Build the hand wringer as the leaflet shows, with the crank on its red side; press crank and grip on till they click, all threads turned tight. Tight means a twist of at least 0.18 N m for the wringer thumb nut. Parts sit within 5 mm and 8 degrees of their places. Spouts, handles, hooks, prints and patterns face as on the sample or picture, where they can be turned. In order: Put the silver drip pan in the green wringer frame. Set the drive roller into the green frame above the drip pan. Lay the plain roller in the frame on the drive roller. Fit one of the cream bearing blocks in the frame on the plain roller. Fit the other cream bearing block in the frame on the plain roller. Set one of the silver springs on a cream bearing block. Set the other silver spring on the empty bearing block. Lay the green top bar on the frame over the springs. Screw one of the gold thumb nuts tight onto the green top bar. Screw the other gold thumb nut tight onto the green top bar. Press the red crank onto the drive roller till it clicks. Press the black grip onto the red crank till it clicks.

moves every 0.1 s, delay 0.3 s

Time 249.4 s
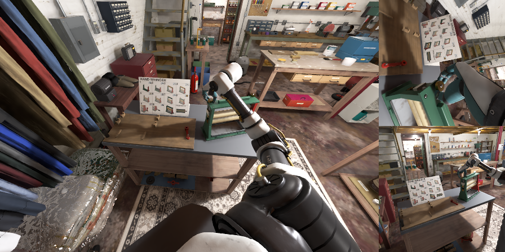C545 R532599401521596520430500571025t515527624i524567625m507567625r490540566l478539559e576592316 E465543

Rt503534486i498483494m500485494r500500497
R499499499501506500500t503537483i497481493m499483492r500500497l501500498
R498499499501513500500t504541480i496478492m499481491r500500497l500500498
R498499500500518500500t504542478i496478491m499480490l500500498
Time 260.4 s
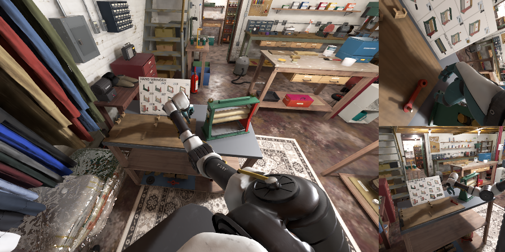C545 R501642403532594488492515599039t515520624i524574626m506574625r490540566l479539560e515608312 E465543

hold
R500500499
hold
hold
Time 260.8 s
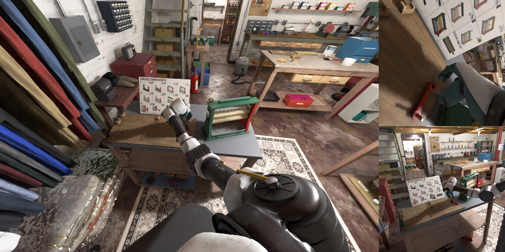C545 R499650403532594487492516598039t515520624i524574626m506574625r490540566l479539560e514608311 E465543

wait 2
R500506498i500499500m500499500
R500513496
R500518495
R500517496
R500514497
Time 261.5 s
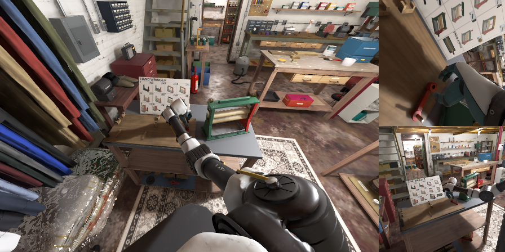C545 R499651403532594487492516598038t515520624i524573626m506574625r490540566l479539560e514608311 E465543

R500511497
hold
hold
Rt500505500i500494500m500495500
